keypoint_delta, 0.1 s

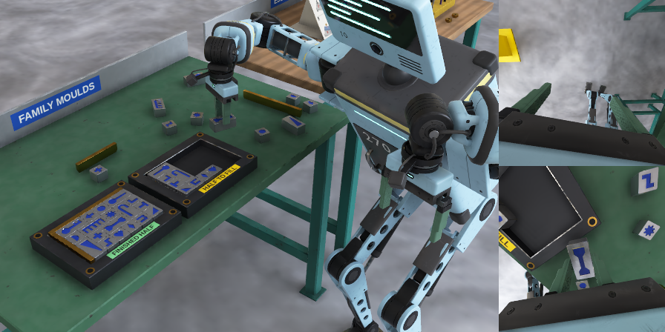R -78 893 1526, 0 100 0, -50 0 87, 36. L 295 722 866, 0 100 0, -60 0 80, 110. Base. Camera 997, 0 57 82, 100 0 0

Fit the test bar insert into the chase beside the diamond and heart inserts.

R477498444483500531515500467 L501500500500499500500500500 B500500500
